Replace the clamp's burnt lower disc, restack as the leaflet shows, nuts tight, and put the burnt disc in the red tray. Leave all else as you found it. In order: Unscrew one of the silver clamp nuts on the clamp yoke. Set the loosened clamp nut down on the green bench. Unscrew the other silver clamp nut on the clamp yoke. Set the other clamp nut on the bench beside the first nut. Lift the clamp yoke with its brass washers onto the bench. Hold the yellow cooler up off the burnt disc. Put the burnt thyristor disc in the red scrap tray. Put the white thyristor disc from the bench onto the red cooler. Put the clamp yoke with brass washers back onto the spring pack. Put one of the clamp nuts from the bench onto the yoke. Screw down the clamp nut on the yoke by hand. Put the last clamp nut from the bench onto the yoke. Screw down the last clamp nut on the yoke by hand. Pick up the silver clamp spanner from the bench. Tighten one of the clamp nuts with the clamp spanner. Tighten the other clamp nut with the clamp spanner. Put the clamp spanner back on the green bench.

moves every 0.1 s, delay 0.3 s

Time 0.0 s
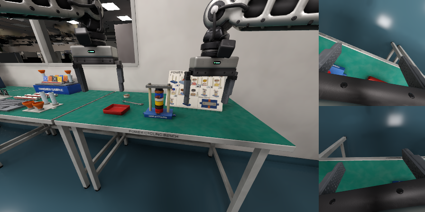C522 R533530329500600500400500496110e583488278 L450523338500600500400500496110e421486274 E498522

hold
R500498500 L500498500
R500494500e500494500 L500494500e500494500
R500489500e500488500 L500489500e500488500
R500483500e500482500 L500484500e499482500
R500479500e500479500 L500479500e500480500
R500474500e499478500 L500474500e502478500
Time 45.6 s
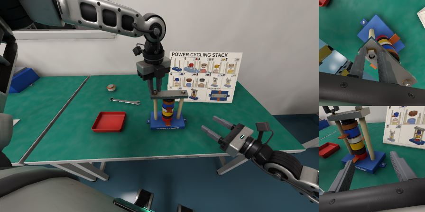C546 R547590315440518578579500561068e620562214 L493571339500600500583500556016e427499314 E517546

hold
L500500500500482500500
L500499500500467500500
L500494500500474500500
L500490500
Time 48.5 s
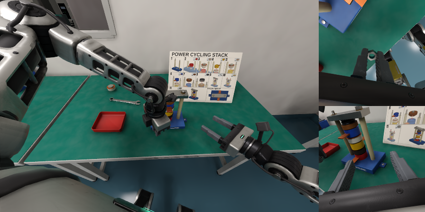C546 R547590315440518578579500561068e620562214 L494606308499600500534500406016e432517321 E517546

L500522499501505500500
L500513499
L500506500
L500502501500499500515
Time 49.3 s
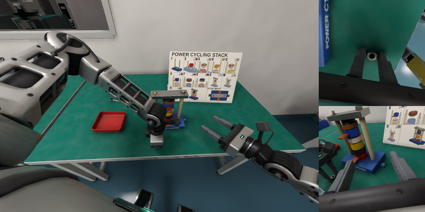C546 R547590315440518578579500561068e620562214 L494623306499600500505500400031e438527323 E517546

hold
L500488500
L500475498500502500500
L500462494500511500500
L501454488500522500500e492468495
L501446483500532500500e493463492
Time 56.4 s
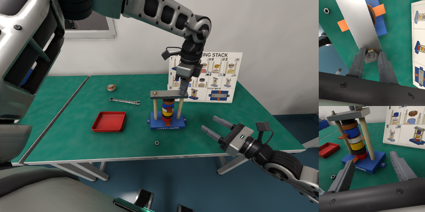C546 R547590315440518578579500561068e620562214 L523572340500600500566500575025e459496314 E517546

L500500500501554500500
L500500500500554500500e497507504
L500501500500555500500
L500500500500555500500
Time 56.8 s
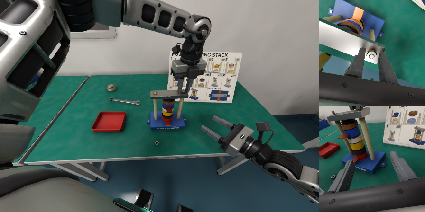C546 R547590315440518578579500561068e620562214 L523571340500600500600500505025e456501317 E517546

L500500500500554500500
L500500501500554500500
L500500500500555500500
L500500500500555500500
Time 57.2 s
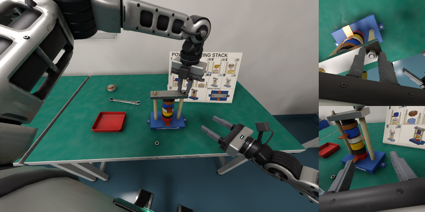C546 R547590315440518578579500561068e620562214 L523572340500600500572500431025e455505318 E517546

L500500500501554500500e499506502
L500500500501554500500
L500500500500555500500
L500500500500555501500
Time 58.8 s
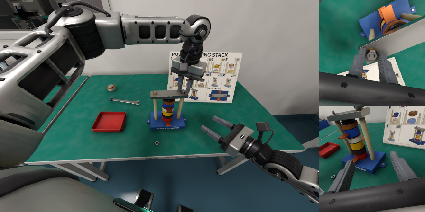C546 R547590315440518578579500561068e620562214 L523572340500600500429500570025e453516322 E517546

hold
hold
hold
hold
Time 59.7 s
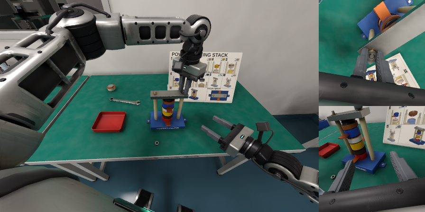C546 R547590315440518578579500561068e620562214 L523572340500600500424500565016e453515322 E517546

L500500500500446500500
L500500500500445500500e501492498
L500500500500445500500
L500500500500445500500
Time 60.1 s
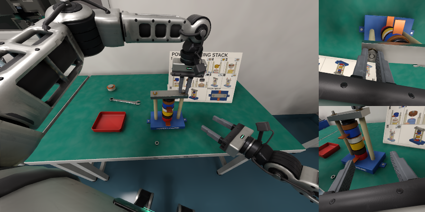C546 R547590315440518578579500561068e620562214 L523572340500600500400500491016e453513321 E517546

L500500500500446500500
L500500500500446500500
L500500500500445500500e501491497
L500500500500445500500
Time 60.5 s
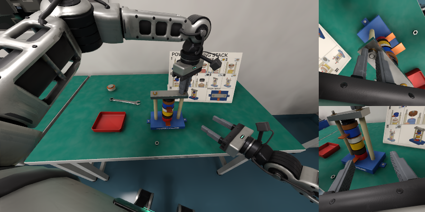C546 R547590315440518578579500561068e620562214 L523572340500600500438500422016e454511320 E517546

L500500500500445500500
L500500500500446500500
L500500500500446500500e502490496
L500500500500445500500
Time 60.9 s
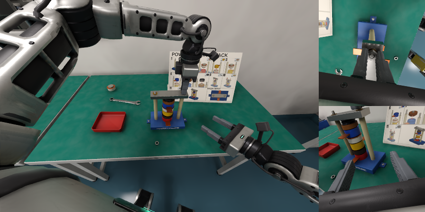C546 R547590315440518578579500561068e620562214 L523572340500600500514500401016e454507319 E517546

L500500500500445500500
L500500500500446500500
L500500500500446500500
L500500500500445500500
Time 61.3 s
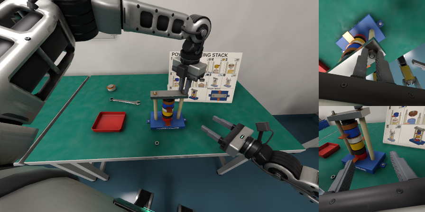C546 R547590315440518578579500561068e620562214 L523571340500600500581500441016e455504318 E517546

L500500500500445500500e505488494
L500500500500445500500
L500500500500446500500
L500500500500446500500
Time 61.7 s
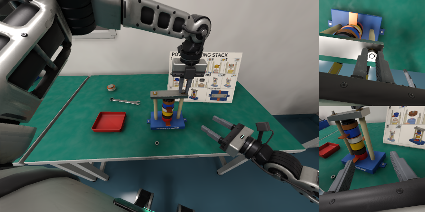C546 R547590315440518578579500561068e620562214 L523571340500600500598500517016e457500316 E517546

L500500500500445500500
L500500500500449500510
L500500500500468500509
L500500500500488500500
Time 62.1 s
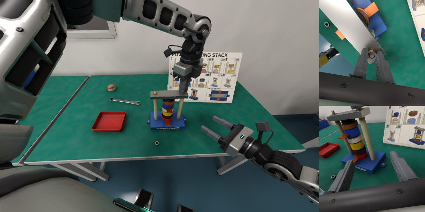C546 R547590315440518578579500561068e620562214 L523571340500600500556500583016e459496314 E517546

hold
L500500501500504500500
L500500500500523500500
L500500500500543500500
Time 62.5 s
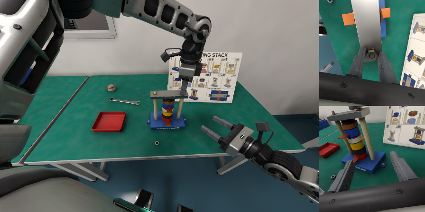C546 R547590315440518578579500561068e620562214 L523571340500600500529500596025e460494313 E517546

L500500500500553500500
L500500500500554500500
L500500500500554500500e496508504
L500500500500555500500
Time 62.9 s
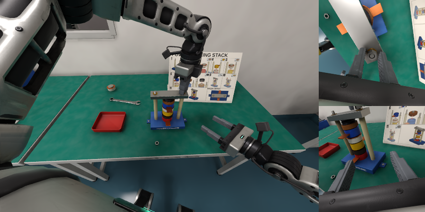C546 R547590315440518578579500561068e620562214 L523571340500600500573500568025e458497315 E517546

L500500500500555500500
L500500500501554500500
L500500500501554500500
L500500500500555500500
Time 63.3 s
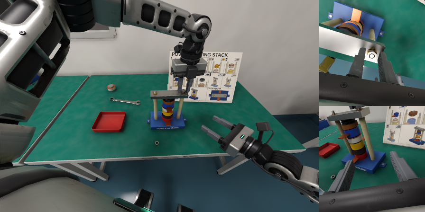C546 R547590315440518578579500561068e620562214 L523571340500600500600500494025e456501317 E517546

L500501500500555500500
L500500500500554500500e499506503
L500500500500554500500
L501500500500555500500
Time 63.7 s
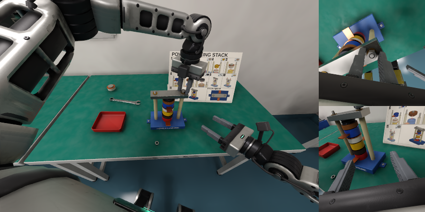C546 R547590315440518578579500561068e620562214 L523571340500600500565500424025e455505319 E517546

L500501500500555500500
L500500500500554500500
L500500500500554500500
L500500500501555500500e500503501
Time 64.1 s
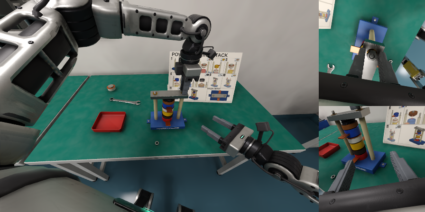C546 R547590315440518578579500561068e620562214 L523571340500600500490500400025e454509320 E517546

L500500500501555500500
L500500500500554500500
L500500500500554501500
L500500500500555501500
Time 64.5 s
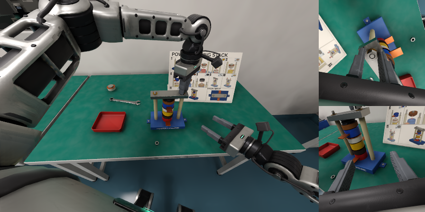C546 R547590315440518578579500561068e620562214 L523571340500600500421500438025e453511321 E517546

L500500500500555500500
L500501500500554500500
L500500500500554500500
L500500500500551500500e500500500
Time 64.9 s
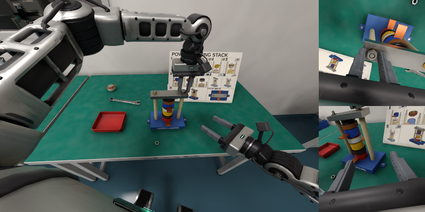C546 R547590315440518578579500561068e620562214 L523571340500600500401500514025e453514321 E517546

L500500500500533500500
hold
hold
L500500500500500500475
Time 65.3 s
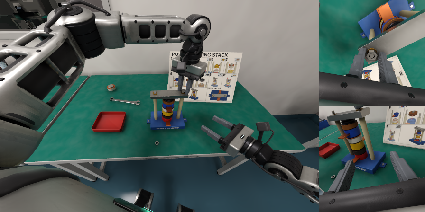C546 R547590315440518578579500561068e620562214 L523571341500600500431500573025e453515322 E517546

hold
hold
hold
hold
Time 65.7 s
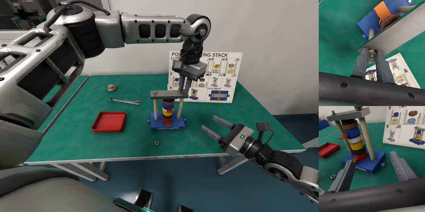C546 R547590315440518578579500561068e620562214 L523571340500600500433500574017e453515322 E517546

hold
L500500500500477500500
L500500500500455500500
L500500500500446500500
L500500500500446500500
L500500500500446500500
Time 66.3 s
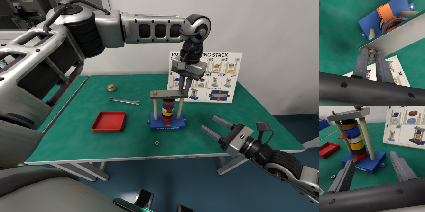C546 R547590315440518578579500561068e620562214 L523571340500600500413500549016e453514321 E517546

L500500500500445500500
L500500500500445500500
L500500500500446500500e501493498
L500500500500446499500
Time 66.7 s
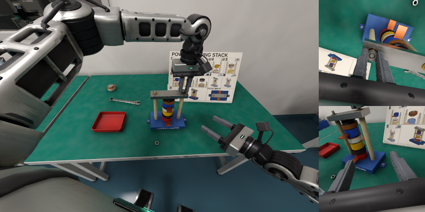C546 R547590315440518578579500561068e620562214 L523571340500600500404500471016e453513321 E517546

L500500500500445499500
L500500500500445500500e502491497
L501500500500445500500
L501500500500445500500
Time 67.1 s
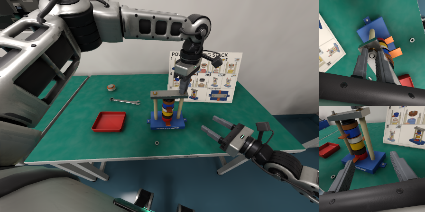C546 R547590315440518578579500561068e620562214 L522571340500600500455500411016e454510320 E517546

L501500500500446500500
L501500500500446499500
L500500500500445499500e502489496
L500500501500445500500
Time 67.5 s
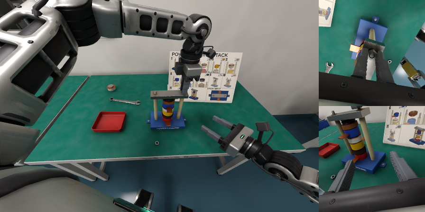C546 R547590315440518578579500561068e620562214 L523571340499600500533500406016e455507319 E517546

L500500501500446500500
L500500501500446500500
L500500501500445500500
L500500501500445500500
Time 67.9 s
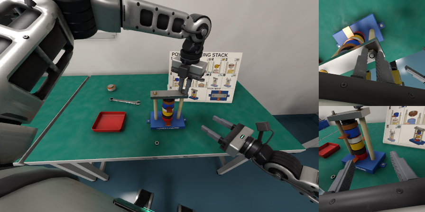C546 R547590315440518578579500561068e620562214 L523571340500600500591500458016e456503318 E517546

L500500501500445500500
L500500501500445500500
L500500501500446500500e506488493
L500500501500446500500
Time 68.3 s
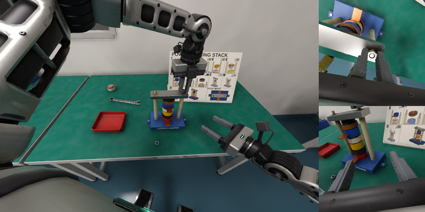C546 R547590315440518578579500561068e620562214 L523571340500600500593500537016e457499316 E517546

L500500501500449500510
L500500501500468500509
L500500500500488500500
hold
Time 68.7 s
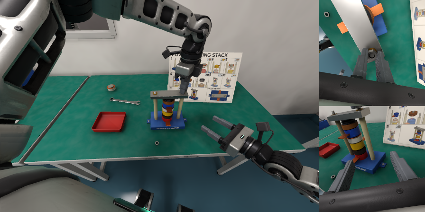C546 R547590315440518578579500561068e620562214 L523571340500600500540500592016e460495313 E517546

L500500500500504500500
L500500500500523500500
L499500500500543500500
L499500500500552500500
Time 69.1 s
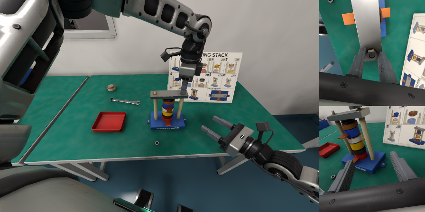C546 R547590315440518578579500561068e620562214 L523571340500600500532500595025e460494313 E517546

L500500500500554500500
L501500500501555500500
L500500500501555500500
L500500500500554500500
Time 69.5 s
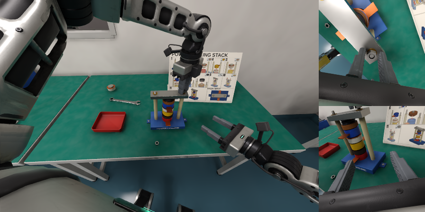C546 R547590315440518578579500561068e620562214 L523571340500600500585500552025e457498315 E517546

L500500500500554500500e498507503
L500500500500555500500
L500500500500555500500
L500501500500554500500
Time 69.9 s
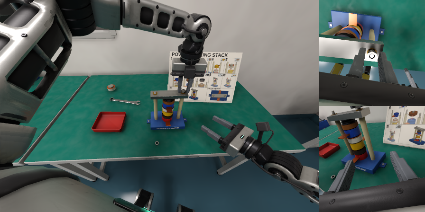C546 R547590315440518578579500561068e620562214 L523571340500600500597500475025e456502317 E517546

L500500500501554500500
L500500500501555500500
L500500500500555500500
L500501500500554501500e500505502
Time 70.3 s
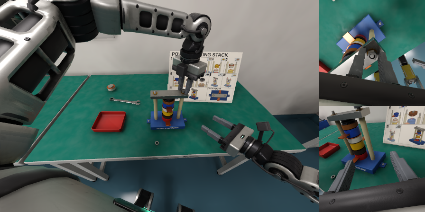C546 R547590315440518578579500561068e620562214 L523571340500600500549500413025e454506319 E517546

L500500500500554500500
L500500499500555500500
L500500500500555500500
L500500500500554500500
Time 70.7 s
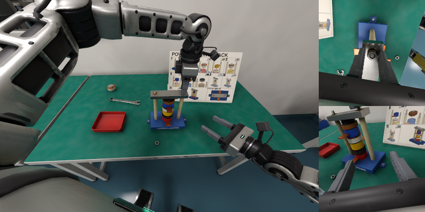C546 R547590315440518578579500561068e620562214 L523571340500600500471500404025e454509320 E517546

L500500500500554501500
L500500500500555500500
L501500500500555500500e501504501
L500501500501555500500
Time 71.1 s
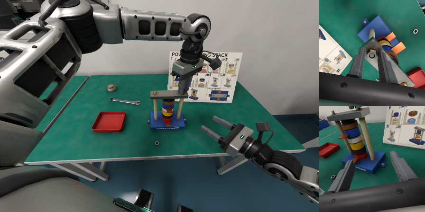C546 R547590315440518578579500561068e620562214 L522571340500600500411500454025e453513321 E517546

L500500500501554500500
L500500500500554500500
L500500500500551501500
L500500500500533501500
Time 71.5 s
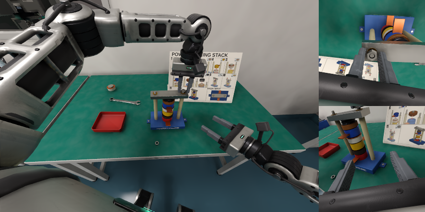C546 R547590315440518578579500561068e620562214 L523571340500600500406500533025e453515322 E517546

L500500500500512500500
L500500500
L500500500500500500475
hold
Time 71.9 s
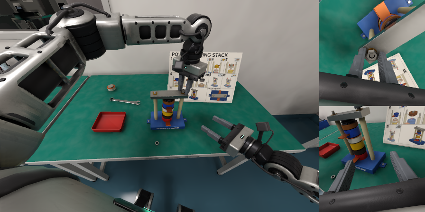C546 R547590315440518578579500561068e620562214 L523571340500600500432500574025e453516322 E517546

hold
hold
hold
hold
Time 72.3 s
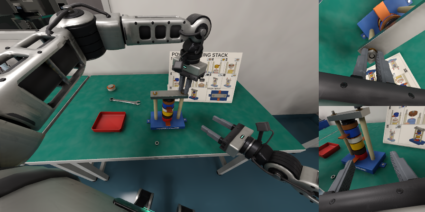C546 R547590315440518578579500561068e620562214 L523571340500600500433500574016e453516322 E517546

L500500500500477500500e500495499
L500500500500455500500
L500500500500446500500
L500500500500446500500
L500500500500445500500
L500500500500445499500e500492498
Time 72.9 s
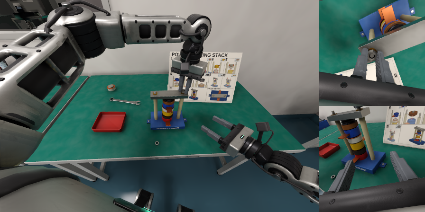C546 R547590315440518578579500561068e620562214 L523571340500600500408500540016e453515322 E517546

L500500500500446499500
L500500500500446500500
L500500500500445500500
L500500500500445500500
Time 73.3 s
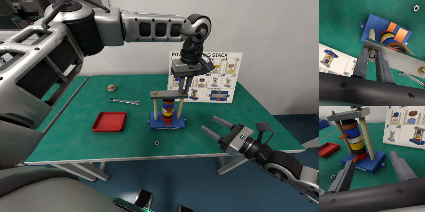C546 R547590315440518578579500561068e620562214 L523571340500600500408500461016e453512321 E517546

L500500500500446500500
L500500500500446500500e501491497
L500500500500445500500
L500500500500445500500
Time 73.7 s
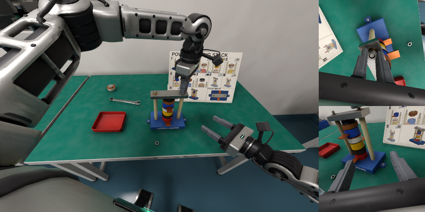C546 R547590315440518578579500561068e620562214 L523571340500600500464500407016e454510320 E517546

L500500500500445500500
L500500500500445500500e502490496
L500500500500446500500
L500500500500446500500
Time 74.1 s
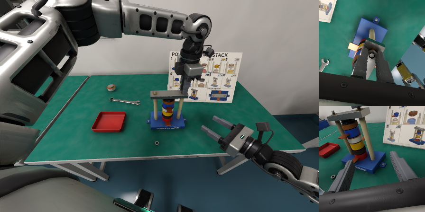C546 R547590315440518578579500561068e620562214 L523571340500600500542500409016e455506319 E517546

L500500500500445500500
L500500500500445500500
L500500500500446500500
L500500500500446500500e505488494
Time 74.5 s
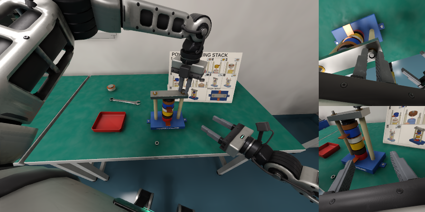C546 R547590315440518578579500561068e620562214 L523571340500600500595500468016e456502317 E517546

L500500500500445500500
L500500500500445500500
L500500500500446500500
L500500500500449500510
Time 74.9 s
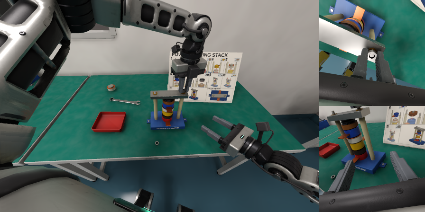C546 R547590315440518578579500561068e620562214 L523571340500600500589500546016e458498315 E517546

L500500500500468500509
L500499500500492500500
L500500500500520500500
L500500501500542500500
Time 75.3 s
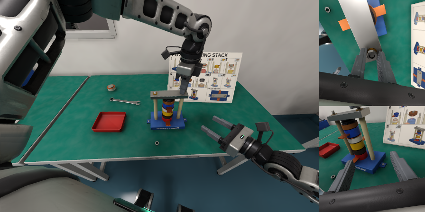C546 R547590315440518578579500561068e620562214 L523571340500600500534500594026e459495313 E517546

L500500501500553500500
L500500500501555500500
L500500500501555500500
L500500500500555500500e497508504
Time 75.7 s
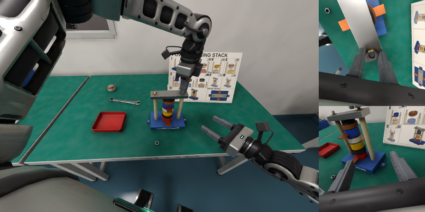C546 R547590315440518578579500561068e620562214 L523571341500600500566500575025e458498315 E517546

L500500500500554500500
L500500500500554500500
L500501500500555500500
L500501501500555500500
